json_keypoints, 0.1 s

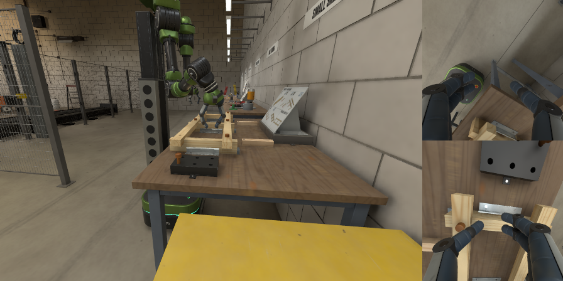R 367 -556 149, -7 -1 -100, -97 -25 7, 30, tips 0 -24 145, 12 23 147, -12 23 146. L 68 612 148, 0 0 -100, 87 50 0, 60, tips 0 39 146, 12 -38 146, -12 -38 147. Base. Camera 440 -1326 306, -9 95 -29, 99 10 1
{"right": {"points": [375.2, -554.4, 268.3, 390.9, -549.7, 146.8, 342.7, -561.9, 150.3], "thumb": [0.0, -24.1, 145.4], "index": [11.5, 23.1, 146.9], "middle": [-11.5, 22.5, 146.2]}, "left": {"points": [68.4, 612.2, 267.7, 103.1, 632.4, 147.7, 33.5, 592.2, 147.8], "thumb": [0.0, 39.2, 145.7], "index": [11.5, -38.3, 146.4], "middle": [-11.5, -38.2, 146.5]}, "base": [0.0, 0.0, 0.000]}

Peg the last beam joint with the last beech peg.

{"right": {"points": [348.7, -630.4, 265.7, 365.4, -630.0, 144.3, 315.7, -630.6, 147.7], "thumb": [0.0, -24.9, 145.8], "index": [11.5, 23.0, 147.0], "middle": [-11.5, 22.4, 146.3]}, "left": {"points": [68.2, 612.2, 267.8, 103.2, 632.2, 147.8, 33.4, 592.0, 147.8], "thumb": [0.0, 39.2, 145.8], "index": [11.5, -38.5, 146.4], "middle": [-11.5, -38.8, 146.5]}, "base": [0.1, 0.0, 0.000]}
